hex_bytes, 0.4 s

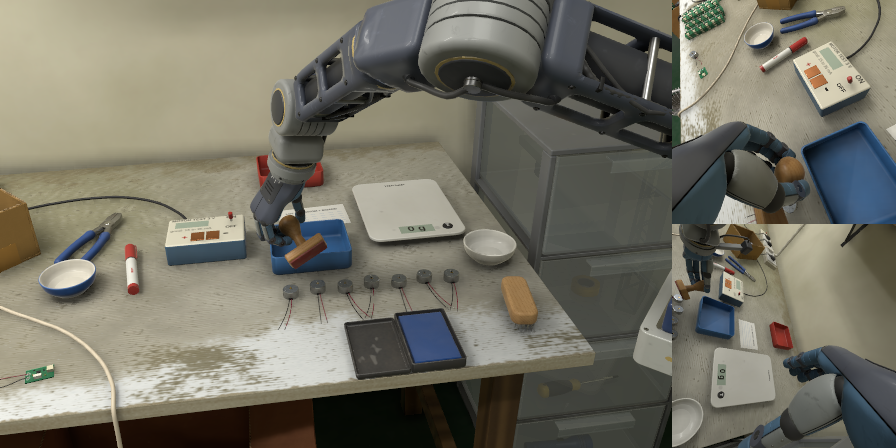R 236 278 930, 0 100 0, -80 0 60, 81, tips 13 -10 103, 18 89 104, 3 90 105, -11 90 102. L -83 473 849, 30 84 45, 83 -47 31, 23, tips 13 -22 104, 18 -57 105, 4 -58 105, -10 -54 102. Camera 574, -1 49 87, 100 2 0

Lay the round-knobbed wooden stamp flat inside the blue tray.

7F780180080080080100080080080080080080080080080080080080098A8EA958A3E55F6C8E61800800800800800800800800800800800800
